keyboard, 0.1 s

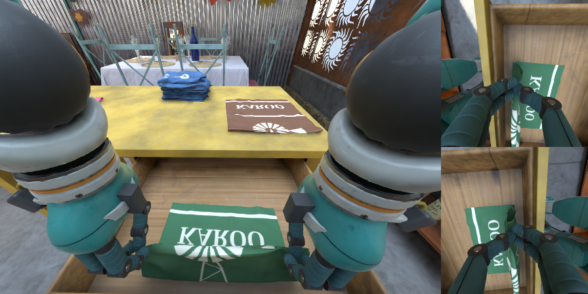R 113 257 72, -1 100 -5, -4 -5 -100, 0, tips 0 -6 145, 12 4 146, -12 4 146. L -125 251 81, -1 100 -5, 4 5 100, 0, tips 0 6 145, 12 -1 145, -12 -5 147. Base. Head 0 38. Camera 1054, 0 62 79, 100 0 0

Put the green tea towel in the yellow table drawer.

R> f3 w1 L> f3 w1
